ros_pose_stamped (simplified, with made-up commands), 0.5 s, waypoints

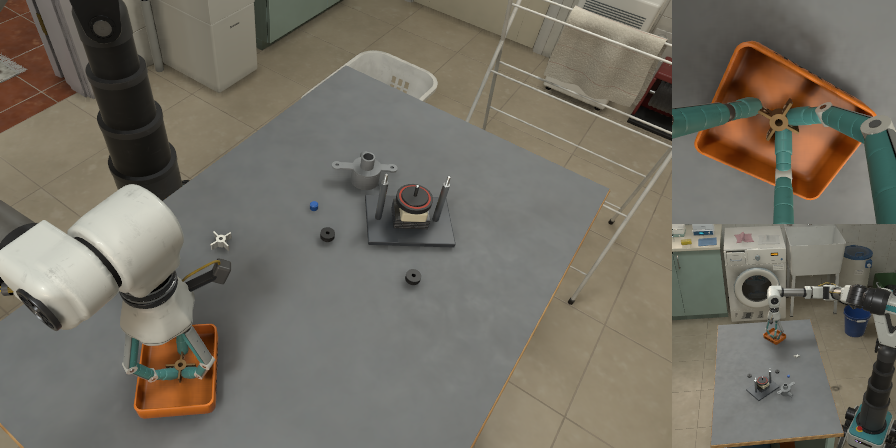R 14 -711 16, 0 0 -100, -26 -97 0, 17, tips 0 -28 199, 7 4 199, -8 4 199. Base. Camera 64 -1062 706, 27 59 -76, 94 -34 7
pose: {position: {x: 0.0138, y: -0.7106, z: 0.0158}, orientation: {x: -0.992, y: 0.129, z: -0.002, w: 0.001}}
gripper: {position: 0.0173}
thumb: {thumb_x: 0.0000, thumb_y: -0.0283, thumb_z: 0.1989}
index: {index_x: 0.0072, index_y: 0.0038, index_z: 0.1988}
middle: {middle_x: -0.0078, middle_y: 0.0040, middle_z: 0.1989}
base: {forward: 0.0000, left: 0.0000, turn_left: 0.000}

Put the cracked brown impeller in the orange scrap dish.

pose: {position: {x: 0.0137, y: -0.7106, z: 0.0155}, orientation: {x: -0.992, y: 0.129, z: -0.002, w: 0.001}}
gripper: {position: 0.0440}
thumb: {thumb_x: 0.0000, thumb_y: -0.0398, thumb_z: 0.1991}
index: {index_x: 0.0233, index_y: 0.0136, index_z: 0.1990}
middle: {middle_x: -0.0236, middle_y: 0.0138, middle_z: 0.1989}
base: {forward: 0.0001, left: -0.0001, turn_left: 0.000}
